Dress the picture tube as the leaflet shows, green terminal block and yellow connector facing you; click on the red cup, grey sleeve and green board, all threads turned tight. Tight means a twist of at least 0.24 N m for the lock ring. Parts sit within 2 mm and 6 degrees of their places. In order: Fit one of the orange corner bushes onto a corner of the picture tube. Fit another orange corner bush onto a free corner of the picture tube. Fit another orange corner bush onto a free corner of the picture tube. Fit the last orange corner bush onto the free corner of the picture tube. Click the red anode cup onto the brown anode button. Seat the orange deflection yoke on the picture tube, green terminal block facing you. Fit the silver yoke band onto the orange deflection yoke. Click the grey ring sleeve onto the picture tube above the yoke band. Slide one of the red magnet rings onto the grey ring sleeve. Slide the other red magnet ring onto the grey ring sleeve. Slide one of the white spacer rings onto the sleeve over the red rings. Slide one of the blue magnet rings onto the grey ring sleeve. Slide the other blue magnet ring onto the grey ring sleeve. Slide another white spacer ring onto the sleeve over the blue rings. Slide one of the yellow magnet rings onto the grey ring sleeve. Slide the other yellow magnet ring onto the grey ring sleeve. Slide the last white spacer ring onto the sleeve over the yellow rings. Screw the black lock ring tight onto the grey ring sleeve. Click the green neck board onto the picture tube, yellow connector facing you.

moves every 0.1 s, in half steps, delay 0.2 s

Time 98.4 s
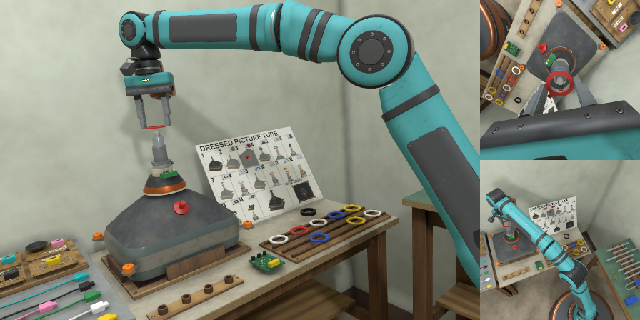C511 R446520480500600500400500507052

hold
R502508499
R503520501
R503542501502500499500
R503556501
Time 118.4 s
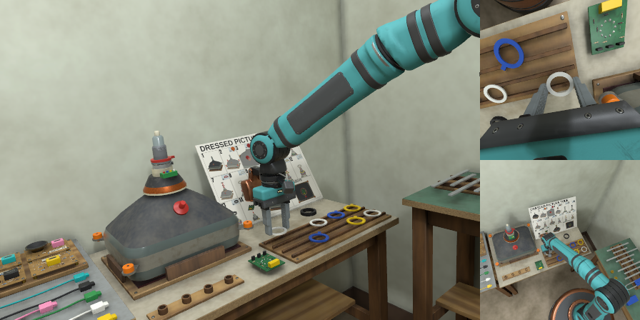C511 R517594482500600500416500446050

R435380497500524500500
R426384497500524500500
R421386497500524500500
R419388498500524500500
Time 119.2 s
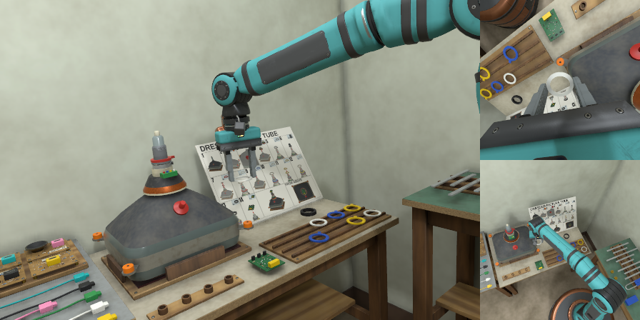C511 R494555482501600501404501471050

R417392498500524500500
R413394499500524500500
R410398499500524500500
R403402498500524500500
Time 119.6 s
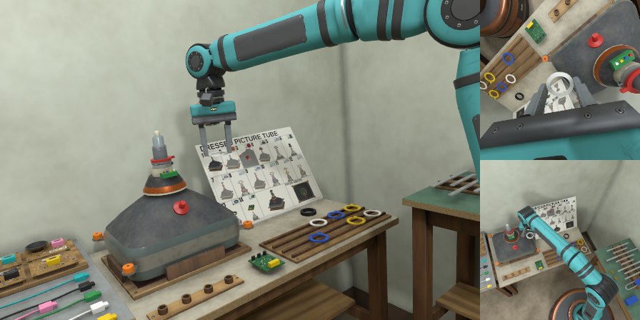C511 R478534481500600500401500486050

R396414497500524500500
R390432498500524500500
R390456498498524501500
R406484499498520501500
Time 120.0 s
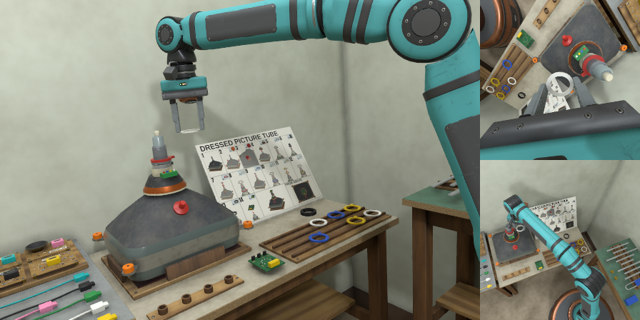C511 R461519481500600501400500501050

R431504499498514501500
R461512499
R483512498501504502500
hold
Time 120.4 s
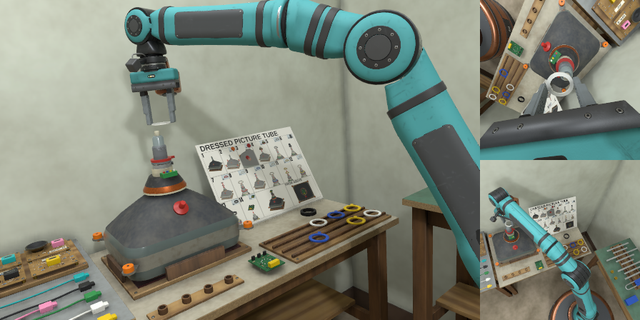C511 R448518481500600500400501510050

hold
hold
hold
R502508499
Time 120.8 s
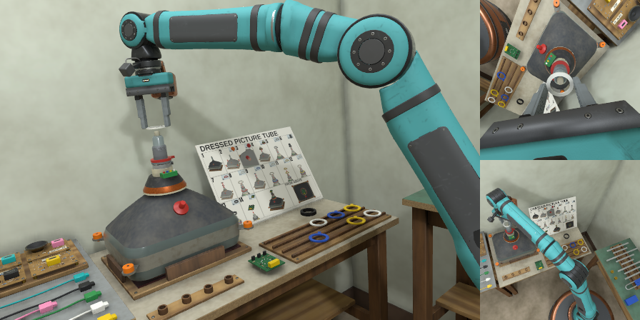C511 R446520480500600500401500511050

R502520499502500499500
R504540498
R504556498
R504556498
R504546500
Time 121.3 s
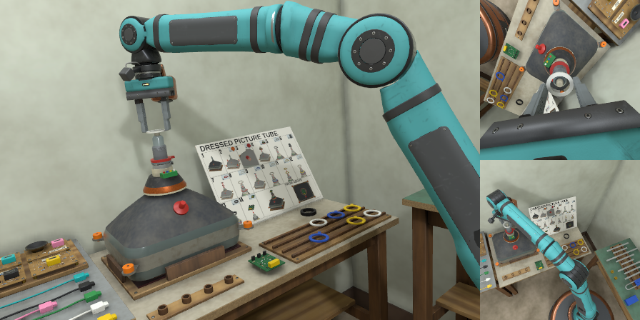C511 R446524480500600501401500511050

R503528501
R503516501
R502506499
hold
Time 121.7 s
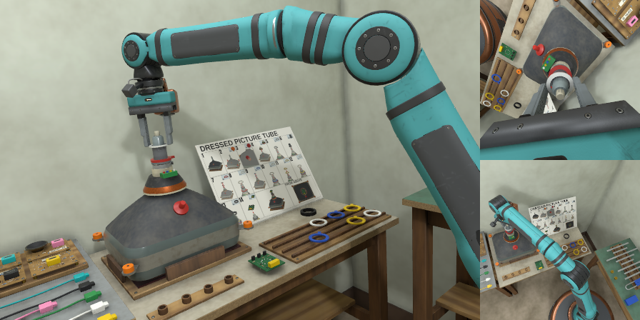C511 R446532481500600501401500511050

hold
hold
R504510498
R502522499
R502532499
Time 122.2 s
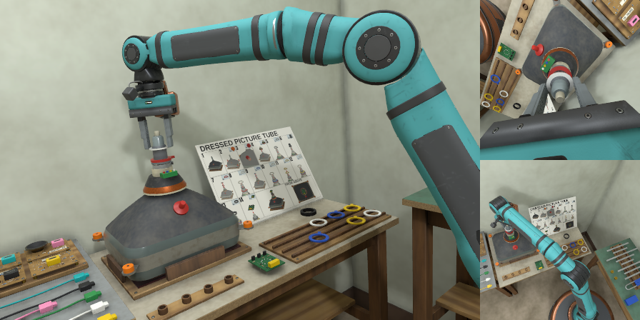C511 R446533480500600501401500511050

R502532499
R504524500
R504510500501500502515
hold
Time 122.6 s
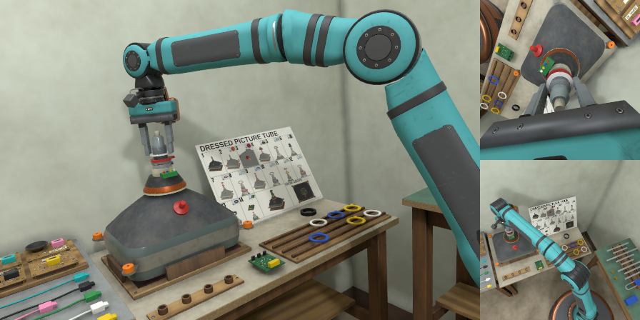C511 R446538480501600501401500511050

hold
hold
R502496499
R502482499500498500500
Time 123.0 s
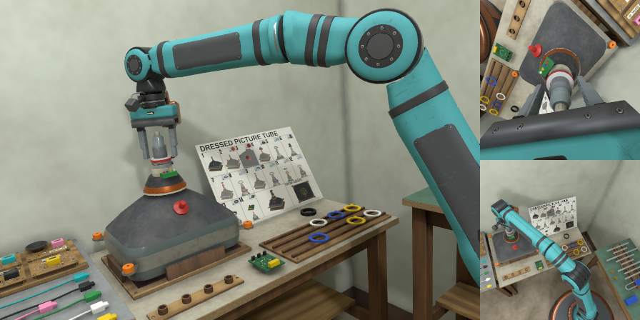C511 R446539481500600501401500511065

R502464499500496500500
R504430498500492500500
R504402498500488500500
R512382498500484500500
R522384499500482500500
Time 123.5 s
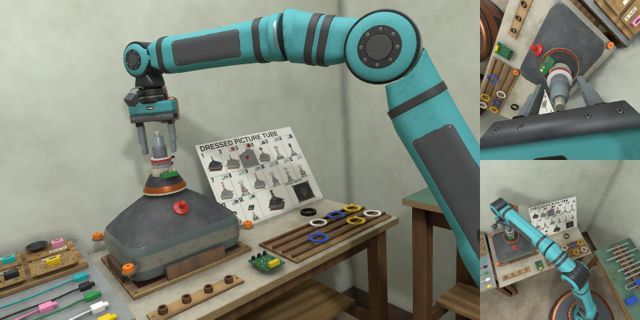C511 R446533480500600501400500508065

R542414498500482500500
R560454497500482500500
R583504498500482500500
R601540497500482500500
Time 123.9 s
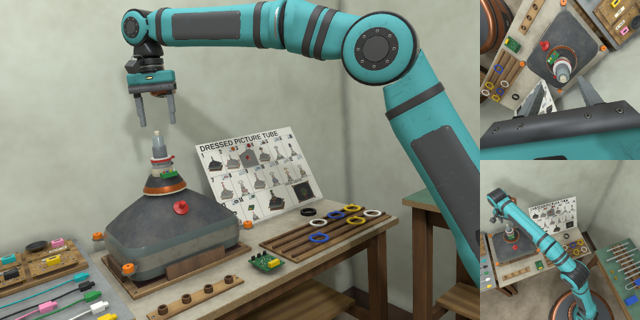C511 R451515480500600501400500497065

R613566495500482500500
R618576495500482500500
R616582496500482500500
R613586495500482500500
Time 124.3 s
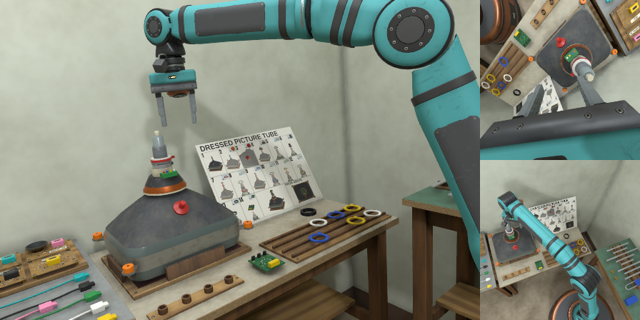C511 R466522480500600501401500488065

R613588495500480500500
R612590496500480500500
R612590496500482500500
R609590495500482500500
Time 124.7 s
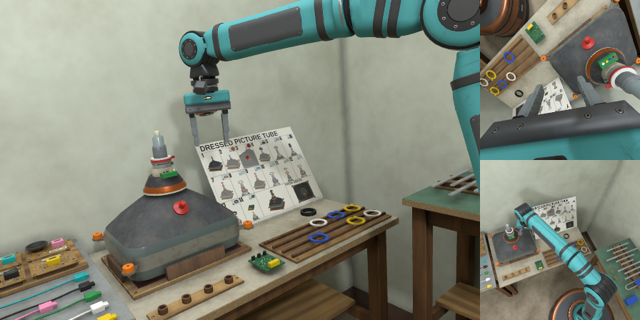C511 R485538480500600501403500476065

R609590495500482500500
R609590495500482500500
R610592497500482500500
R609592495500482500500
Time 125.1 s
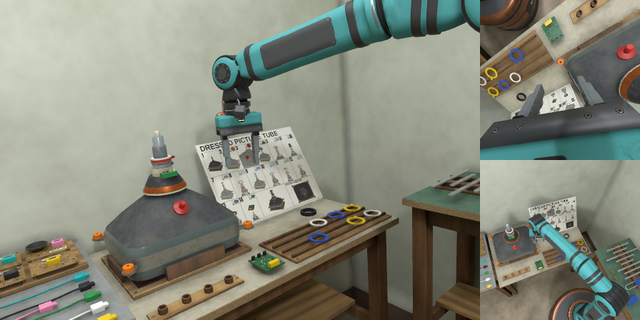C511 R503553479499600500406500466065

R609592495502482499500
R607592496502482499500
R607592496502480499500
R606594497500482500500
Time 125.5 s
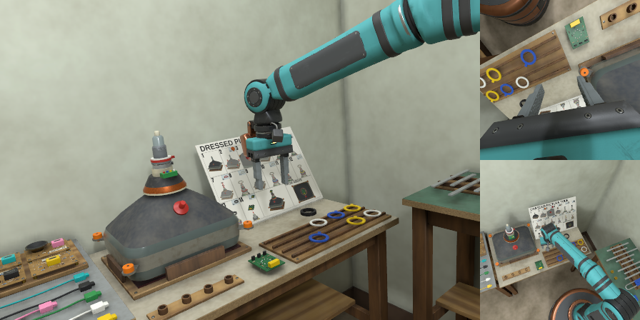C511 R524571479499600500411500455065

R598598497500482500500
R585600497500484500500
R560590497500486500500
R538572498500490500500
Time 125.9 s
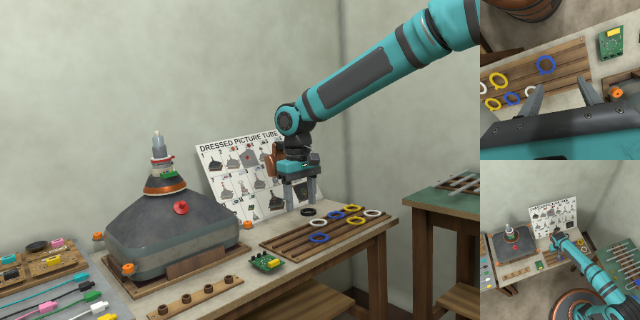C511 R539586479499600500415499447065

R519548497502492499500
R509528500
hold
R502502499500500500500
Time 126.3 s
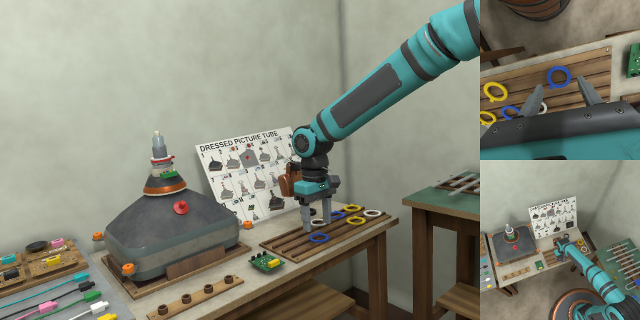C511 R545599479499600500419500441065

hold
hold
hold
hold
hold
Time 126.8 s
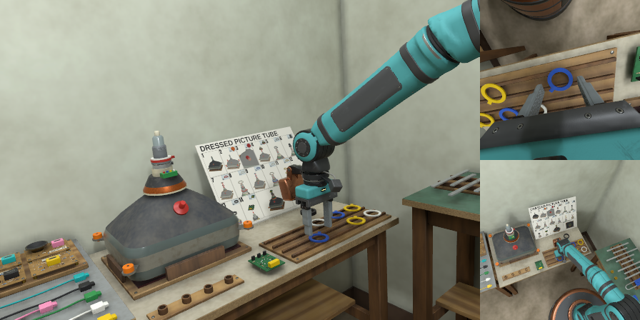C511 R545599479500600500419500441065

R499498498
hold
hold
R500498500
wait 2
R502508499
R502520499
R502528499
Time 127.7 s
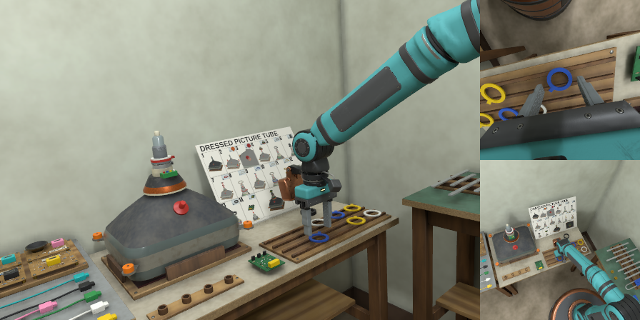C511 R545599479499600500419500441065

R502528499
R502518499
R502508499500500500500
hold
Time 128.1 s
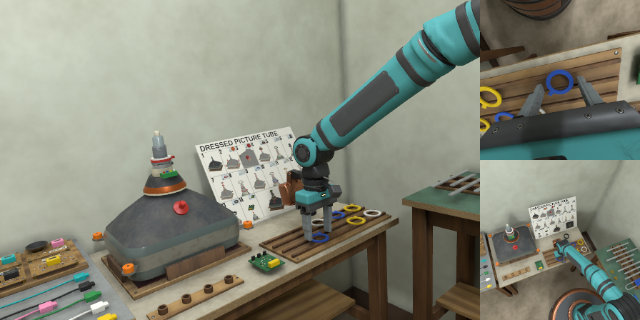C511 R545604479500600500419500441065

R502498499500500500479
hold
hold
hold
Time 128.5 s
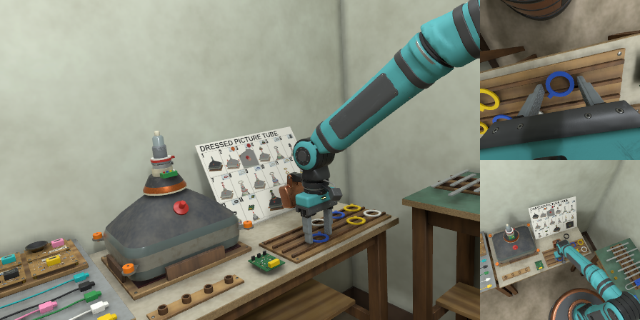C511 R545605479500600500419500441052

R501496497
R499484498500502500500
R497466499500504500490
R484434500500508500500
R466410500500512500500
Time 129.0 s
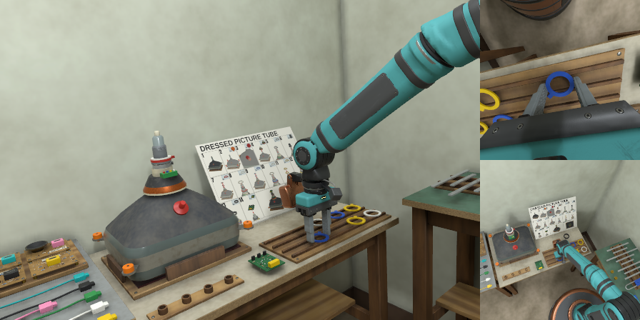C511 R545604479500600500419500442052

R444392501500516500500
R426390502500518500500
R412390502500518500500
R407392501500520500500
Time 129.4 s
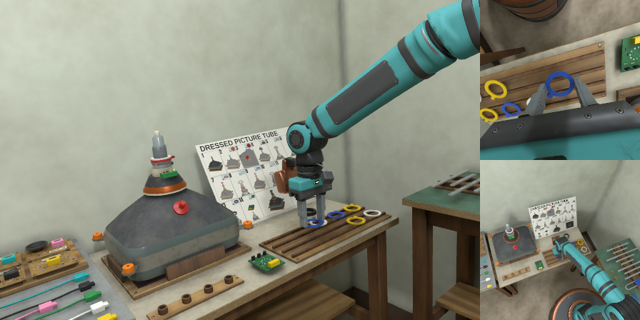C511 R537587479500600500414500449052

R402394501500520500500
R402394501498520501500
R402396501498520501500
R402396501498520501500
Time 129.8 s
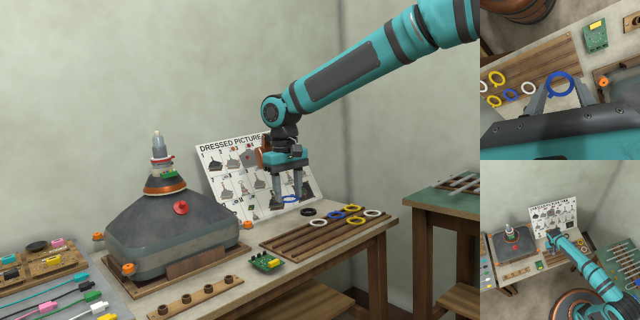C511 R521569479500600500409500459052

R402396501500520500500
R402394501500520500500
R403394502500522500500
R403396502501522502500
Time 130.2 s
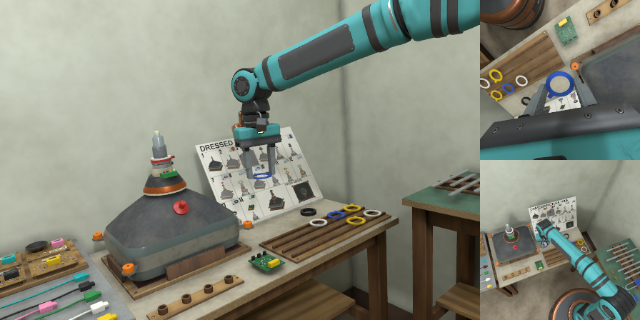C511 R504551479500600500404501470052

R403398502501520502500
R401400502499520503500
R396404502498520501500
R392410502498522501500
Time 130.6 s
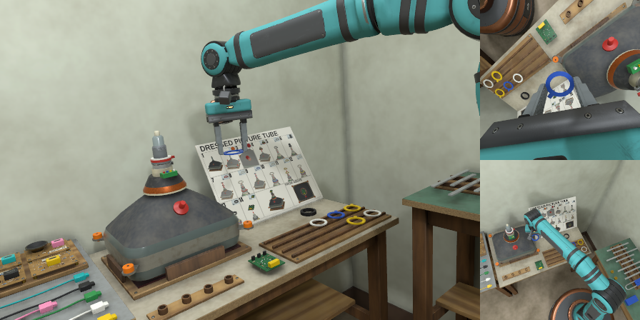C511 R489536480500600501402500481052

R385420501500522500500
R378432502500522500500
R374450503500522500500
R375470504500520500500
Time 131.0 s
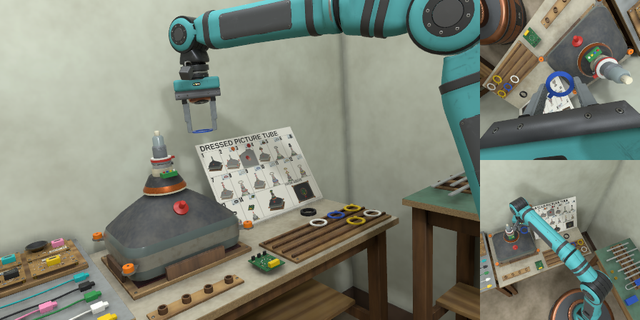C511 R468520480500600500400500495052

R394492503498516501500
R421508502498512501500
R455514502
R479512500501504502500
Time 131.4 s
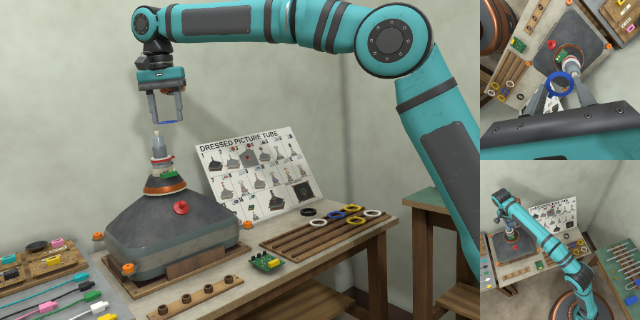C511 R450517480501600500400501504052

R496506500
hold
hold
hold
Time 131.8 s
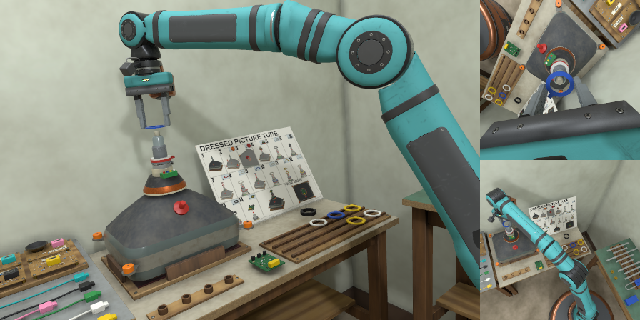C511 R446519480500600500400500507052

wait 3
R504496500
hold
hold
R504506498
R504520498502500499500
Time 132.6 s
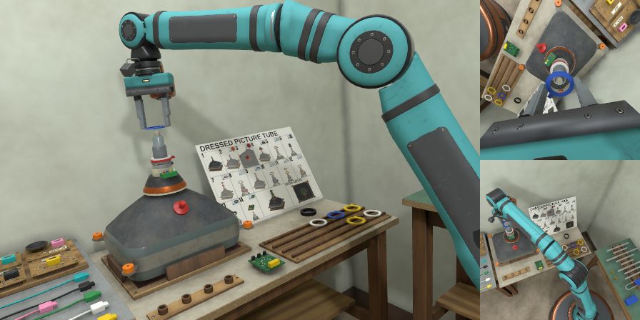C511 R446520481500600500400500507052

R504542498
R504556498
R504556498
R504546500501502502500
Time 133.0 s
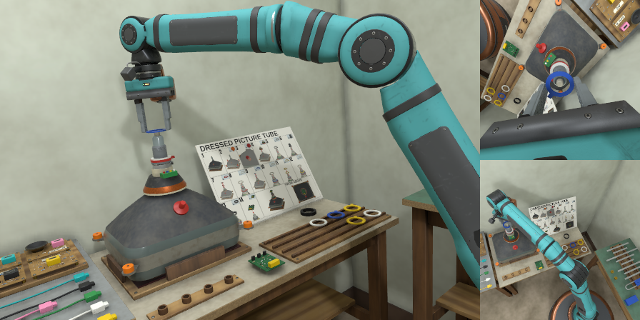C511 R446524480500600501400500507052

R503528501
R503516501
R502506499
hold
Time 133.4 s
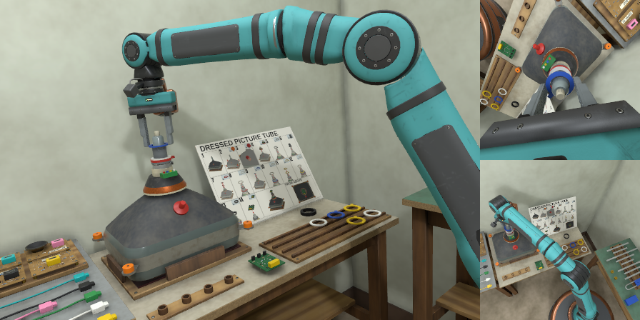C511 R446532481500600501400500508052

hold
hold
R502508499
R502518499
R502528499
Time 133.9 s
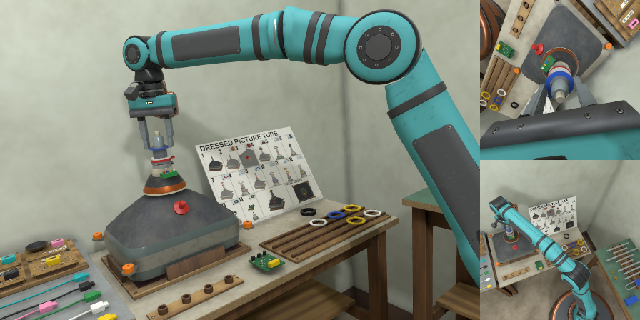C511 R446533481500600501400500508052

R504528498
R504520500
R504510500500498500513
hold
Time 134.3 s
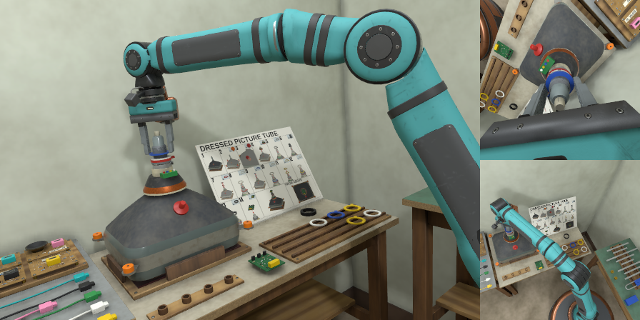C511 R446538480500600501400500508052

R502498499
hold
R502494499
R502484499
R504466498500498500500
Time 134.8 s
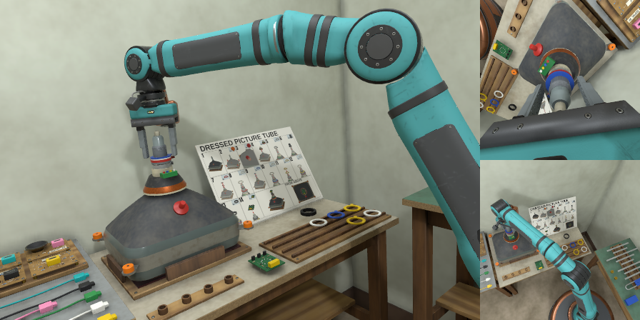C511 R446539481500600501400500507065

R504436498500494500500
R504408500500490500500
R513392502500488500500
R523392505500486500500
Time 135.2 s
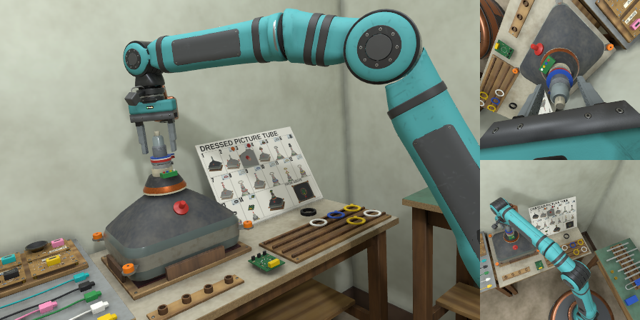C511 R446532480500600501400500505065

R545422512500484500500
R567458518500482500500
R589506525500482500500
R601540527500482500500
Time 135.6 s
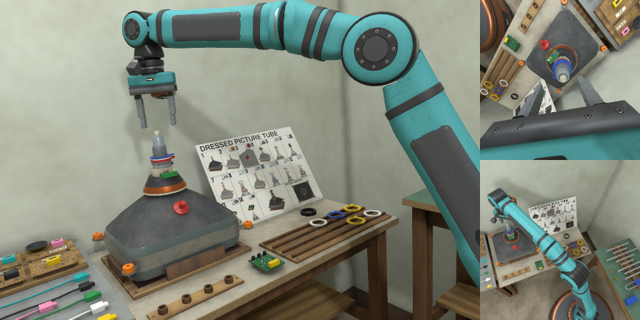C511 R450517482500600501400500497065

R609562529500484500500
R609572529500484500500
R610574531500486500500
R609576529500486500500
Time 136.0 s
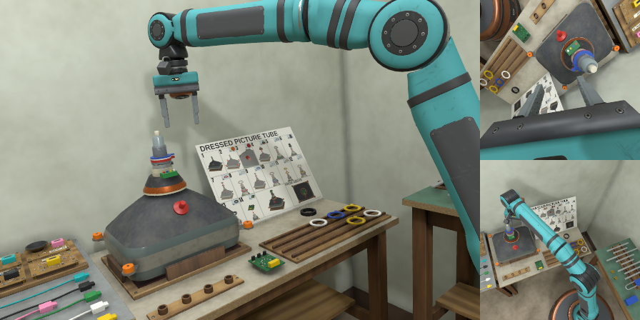C511 R467524487500600501401500486065

R612576530500486500500
R612576530500484500500
R610574531502484499500
R609574529502484499500
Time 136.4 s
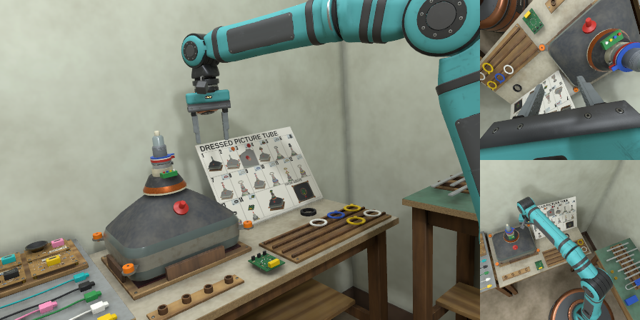C511 R487539493500600500403500477065

R609574529502486499500
R609574529500486500500
R610576531500486500500
R610576531500484500500
